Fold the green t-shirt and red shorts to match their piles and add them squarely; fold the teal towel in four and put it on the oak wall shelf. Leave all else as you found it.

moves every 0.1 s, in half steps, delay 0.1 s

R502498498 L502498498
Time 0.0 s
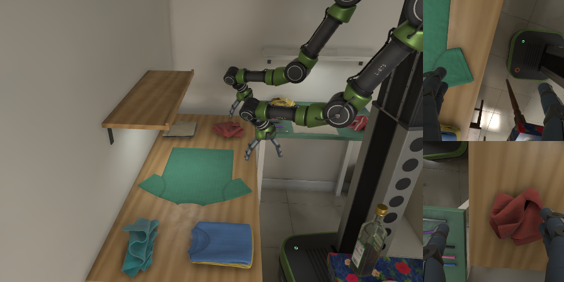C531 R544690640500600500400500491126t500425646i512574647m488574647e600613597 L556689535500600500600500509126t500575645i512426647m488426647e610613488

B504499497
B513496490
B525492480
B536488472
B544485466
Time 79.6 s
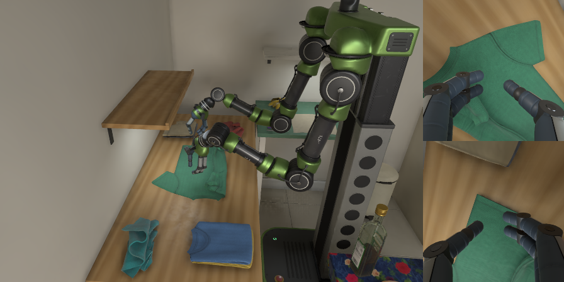C531 R477700611474597503590523538028t500477646i512522646m488522647e587678596 L479698526470595503444480580029t500523645i512478646m488478647e583679486

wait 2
R502500500
R502510500e498510500 L502510498e498510500
R502526500e498526500 L502526498e498526500
R502544498e500542500 L502544498e500542500
R502552498e500550500 L502552500e500550500
R502550498e498552500 L502550500e498552500
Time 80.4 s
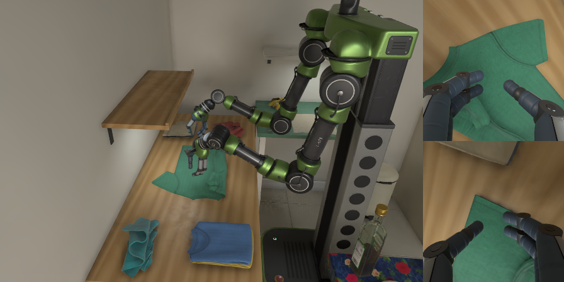C531 R477705611474597503590523538028t500477646i512522646m488522647e588683596 L479703526469595503444480581029t500523645i512478646m488478647e584684486

R502536500e496542502 L502536500e498542502
hold
hold
hold
hold
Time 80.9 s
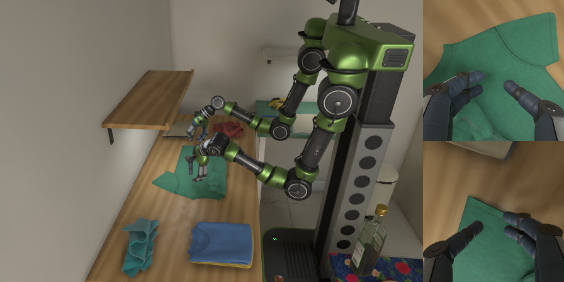C531 R477711611474597503590523538028t500477646i512522646m488522647e587688596 L479709526469595503444479581029t500523645i512478646m488478647e583690486

R492500495498500498500 L483500507500498498500
R482500493498502496500 L461500515500496496500
R469500490499502492500 L436500527501494492500
R461500489499504490500 L419502534501492490500
R459502487499504488500 L411502536501492490500
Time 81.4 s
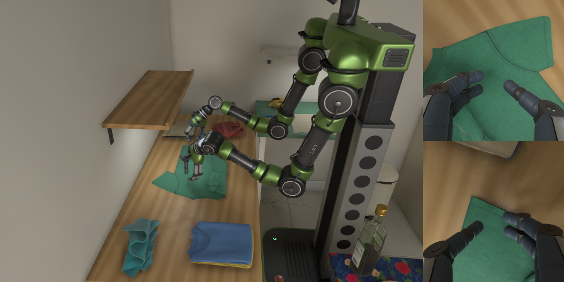C531 R472712609479598502591519537028t500477646i512522646m488522647e582687597 L469710531474597502441482578029t500523645i512478646m488478647e574687489

R459502489499504488500 L411502536503492490500
R463502489497504488500 L413502534503492490500
R465502491497504488500 L415504532503492490500
R467506492497504488500 L418508530501490488500
R466510494499504486500 L418514530501490484500
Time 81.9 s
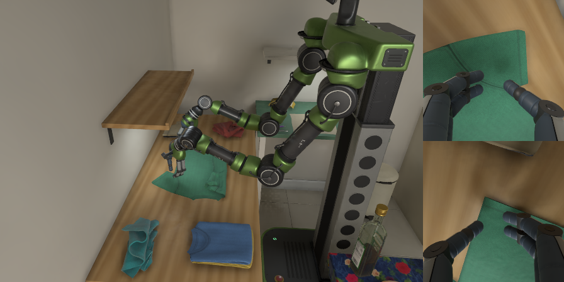C531 R465713608488599501593511534028t500477646i512522646m488522647e571682598 L451711538482598502435487574028t500523645i512478646m488478647e555678496

R468520496499502484500 L418526528500490478500
R470528496499502484500 L422536526498490474500
R478530496499500486500 L436538520498492476500
R484526497499500488500 L455534515499494480500
L477522506
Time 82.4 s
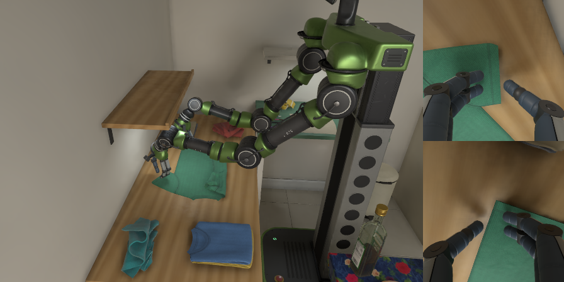C531 R460718607498600500594502533028t500477646i512522646m488522647e562677599 L437718543498600500429498571028t500523645i512478646m488478647e534660503

R498504498
R502500498
hold
hold
hold
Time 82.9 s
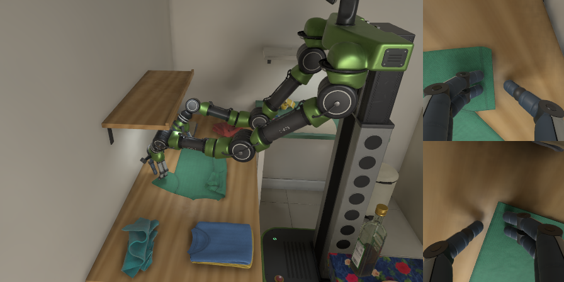C531 R459719607500600500594500533028t500477646i512522646m488522647e561677599 L436719543500600500429500570028t500523645i512478646m488478647e531657504

hold
hold
L504496498
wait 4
R502500500 L502500498
R502502500 L502502498
R502504498 L502504498
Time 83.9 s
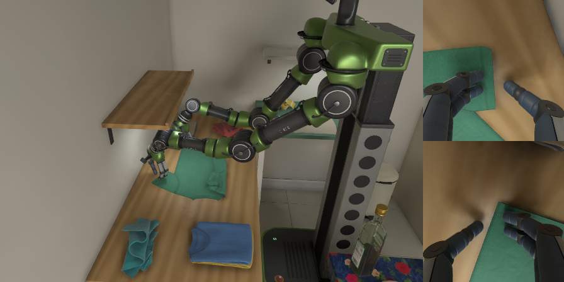C531 R459719607500600500594500533028t500477646i512522646m488522647e561677599 L436719543500600500429500570028t500523645i512478646m488478647e532657503

R502506498 L504506498
R502506498 L504506498
R502506498 L504506498
R502506498 L502506498
R502506498
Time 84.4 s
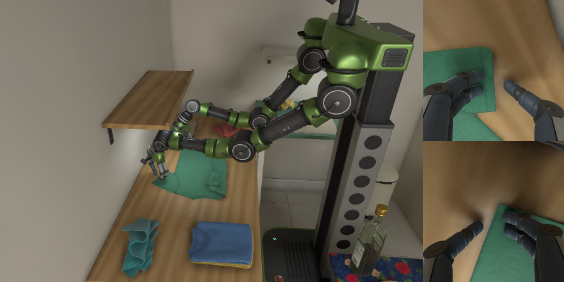C531 R459720607500600500594500533028t500477646i512521646m488522646e561677599 L437720543500600500429499570028t500523645i512478646m488478646e531657503

hold
Ri500501501 L502504498
Lm500499500
Li500499501
Ri500502501
Rm500501501
R502504498 Lm500499501
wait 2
Rt500506500i500496501m500496501 Lt500495500i500505500m500505500
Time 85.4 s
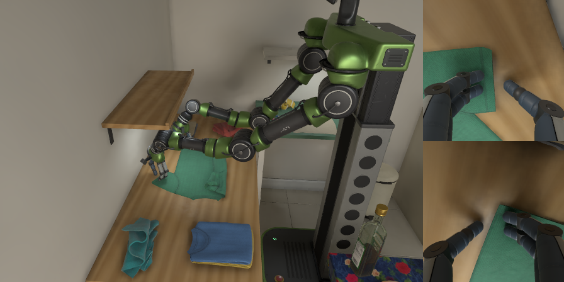C531 R459720607500600500594500533028t500477646i512522646m488522646e560676599 L436720543500600500429500570028t500523645i512478647m488478647e531657504

Ri500495500m500495500
Rt500506500i500495500m500495500 L502502498t500495500i500505500m500505500
R500504500t500506500i500494500m500494500 L502502500t500495500i500505500m500505500
Rt500506500i500495500m500495500 Lt500495500i500505500m500504500
Rt500506500i500495500m500495500 Lt500495500m500505500
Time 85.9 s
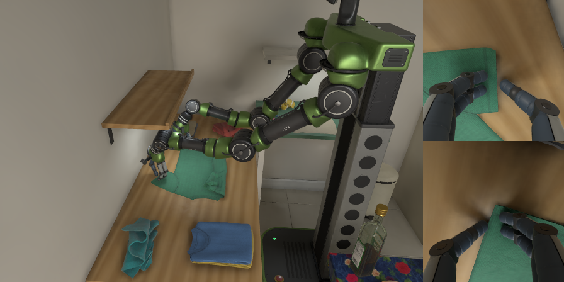C531 R459720607500600500594500533011t500486646i512514646m488515646e560676599 L436720543500600500429500570013t500515645i512486646m488485646e531657504

Rt500506500i500495500m500495500 Lt500495500i500504500m500504500
Rt500506499i500496500m500496500 Lt500495500i500504500m500504500
Rt500506499i500496500m500496500 Lt500495500i500504500m500504500
R502504498t500505500i500496501m500496501 L504504498t500495500i500504500m500504500
Rt500504500i500496500m500496500 Lt500495500i500504500m500505500
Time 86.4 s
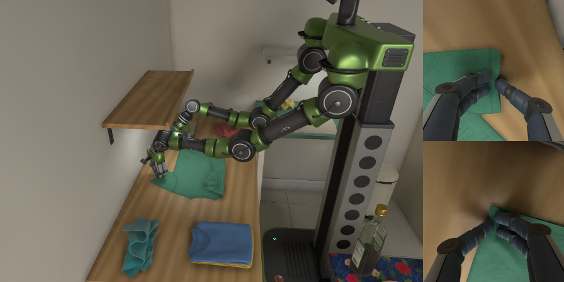C531 R459720607500600500594500533000t500493645i512509646m488510646e561676599 L436720543500600500429499570002t500509646i512490646m488489646e531657504

Rt500505500i500496500m500495500 Lt500495500i500504500m500505500
Ri500495500m500494500 Lt500495500i500504500m500505500
Rt500502499i500495500m500499500 Lt500495500i500504500m500505500
Ri500494500 L502506500i500505500m500506500
R502504498t500504498i500498499m500497499 Lt500498499i500505500m500501500
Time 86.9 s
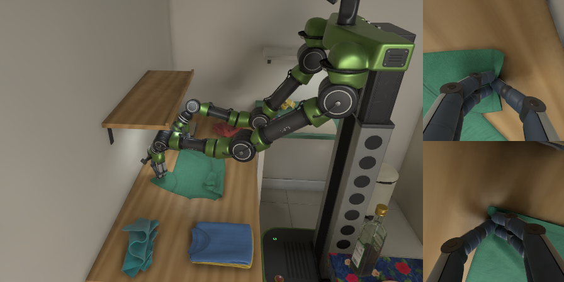C531 R459720607500600500594500533000t500493647i512505647m488509647e561676599 L437720543499600500429499570000t500506647i512494647m488493648e531657503

Rt500513494i500492496m500490496 Li500506499m500501499
Rt500521488i500486492m500483492 L502506498t500488494i500508496m500509496
R500504500t500525485i500482490m500480490 Lt500479489i500514493m500516493
Lt500473483i500519489m500521489
Lt500474484
R502504498
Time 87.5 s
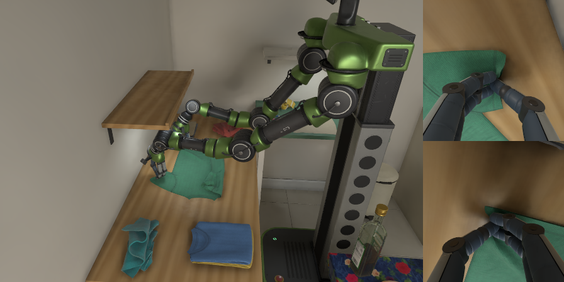C531 R459721607500600500594500533000t500500644i512503646m488504646e561677599 L436720543500600500429499570000t500502645i512496646m488494647e531657503

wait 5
R502506500
hold
hold
R502504498
L502506500
hold
hold
L504504498
hold
R502506500
hold
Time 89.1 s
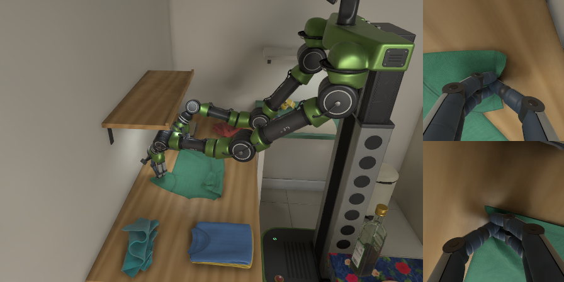C531 R459721607499600500594501533000t500500644i512503646m488504645e561677599 L436720543499600500429499570000t500502645i512496646m488495646e531657503

hold
R502504498
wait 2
R502500498500500502500 L504500498500500502500
R504494498500500506500 L504494498500500506500
R504488498501500510500 L506486498499500510500
R506480500501500514500 L506478498501500512500
R506476500501500514500t500519488m500484492 L508472499501500514500
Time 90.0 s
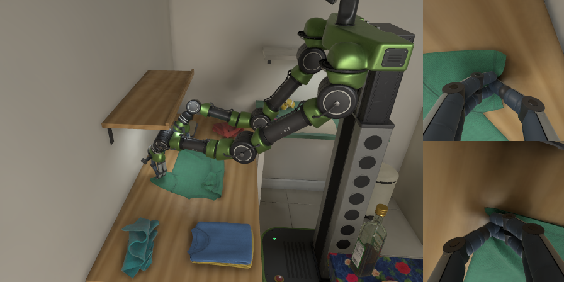C531 R459719607495600500594505533000t500501643i512503646m488504645e563678599 L437719543495600500429496570000t500502645i512496646m488495646e534661503

R508474499501500514500 L508470499501500514500
R506478498501500512500 L508476499501500512500
R504484498501500510500 L506482498501500510500
L504490498
hold
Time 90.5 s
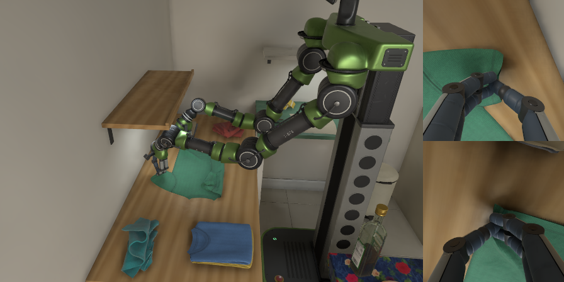C531 R460716607487599501594512533000t500501643i512503646m488504645e567681598 L437715543487599501429490570000t500502645i512496646m488495647e539666502

hold
hold
R504492500502500504500 L506488500500500506500
R506486498501500510500 L512478499501500512500
R510478499501500516500 L518466499501500518500
R514476499501500518500 L524460498502500524500
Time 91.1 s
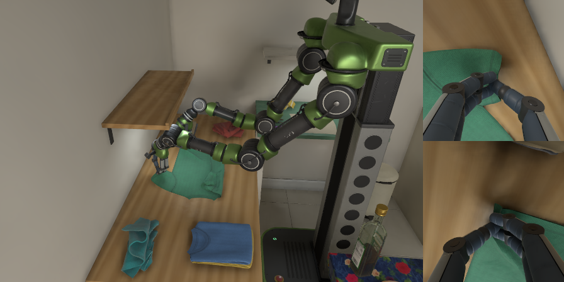C531 R460714607484599501593515533000t500501643i512503646m488504645e570682598 L438712543483599501430487570000t500502645i512496646m488495647e543669501

R514474499503500520500 L528456500502500526500
R516476499503500520500 L532458498502500528500
R514478497502500522500 L532460498502500528500
R516482497503500520500 L534466496502500526500
R516484497503500520500 L536470497502500522500
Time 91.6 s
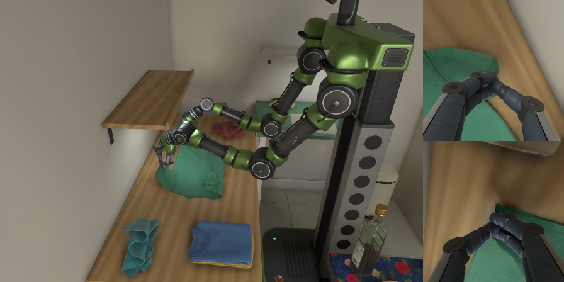C531 R462710607470595503590528534000t500501643i512503646m488504645e578685596 L443704543465594503434473570000t500502645i512496646m488494647e555678498

R518484499503500518500 L538472497503500520500
R520486497501500516500 L540472497501500516500
R522488498501500516500 L544474495501502516500
R522488498501500516500 L546474495501502514500
R524490498501500516500 L548476495501502514500
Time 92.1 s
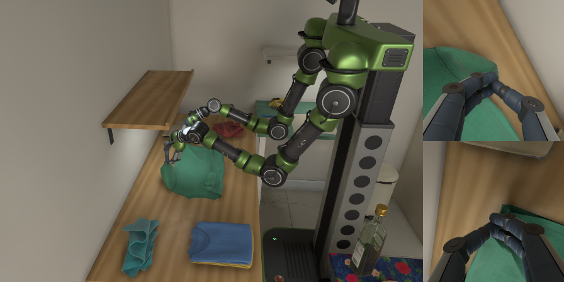C531 R466707607458591504586538534000t500501643i512503646m488504645e587688595 L451698542453588504438463570000t500502645i512496646m488495647e565683496

R524490498503500516500 L550476496501500514500
R526492498503500514500 L550480496501500514500
R524492498503500514500 L551484494501500514500
R524494498501500516500 L551486494501502514500
R524496496501500516500 L551490494501502514500
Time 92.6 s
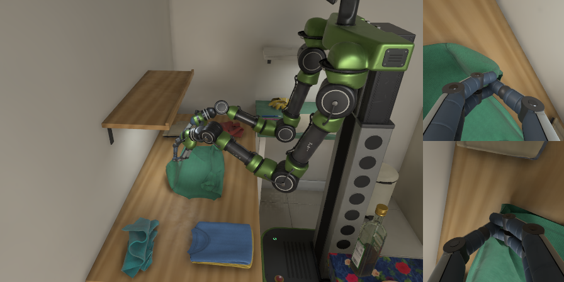C531 R470705606449586505581547535000t500501643i512503646m488504645e596690594 L461694541444583505443457570000t500502645i512496646m488495647e576688492

R524498498501500514500 L548494495501502514500
R524498498501500514500 L548498495499500512500
R524500498501500512500 L546502495499500510500
R524502498501500512500t500507496i500492497m500493497 L546506495499500508500
R522504498501500510500 L546510495499502508500
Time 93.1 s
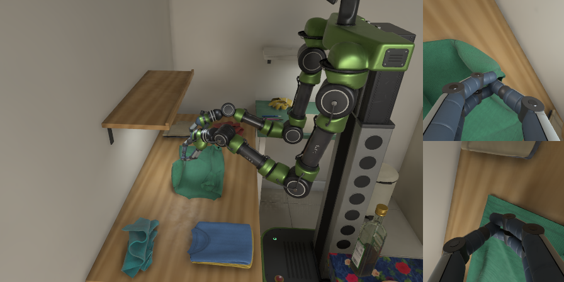C531 R475705606440580506576555535000t500500643i512503646m488504645e604691592 L471693540437577506448452570000t500502645i512496646m488495647e587690488

R522506498501500510500t500506496i500493497m500494497 L546514495499502508500
R522508498501500510500t500503497i500495497m500496498 L544516495499502510500
R522510498501500512500t500501499i500498499m500499499 L544520497499502510500
R524512498501500512500t500498500i500501500m500501500 L544522495499502508500
R524514498501500512500t500499500 L544526495499502508500
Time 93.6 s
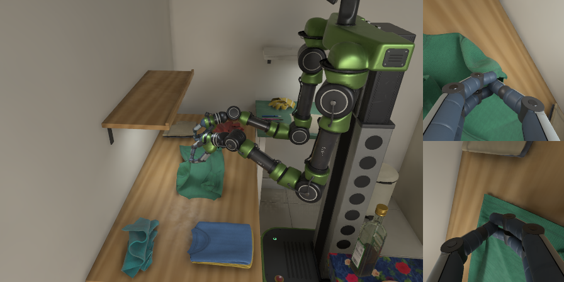C531 R479707606434575507571560536000t500497644i512504646m488505646e612692590 L480697539432573506452449571000t500502645i512496646m488495647e598691482

R524514498501500512500 L544528495499502508500
R522516498501500510500 L544534497499500508500
R522516498501500510500 L544534495501500508500
R520516497501500508500 L538532497501500508500
R516512499499500508500 L530526496500502506500
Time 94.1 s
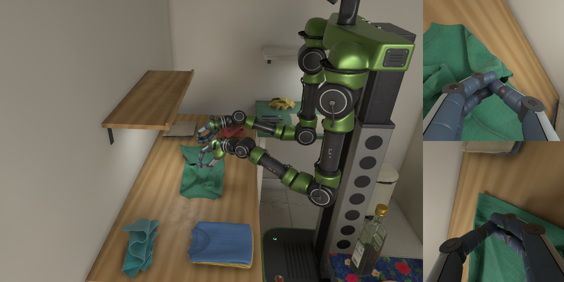C531 R483710605429570507567565536000t500496644i512504646m488505646e619691589 L488703539429570507455447571000t500502645i512496646m488495647e608691476

hold
hold
L504502500
R502500500
hold
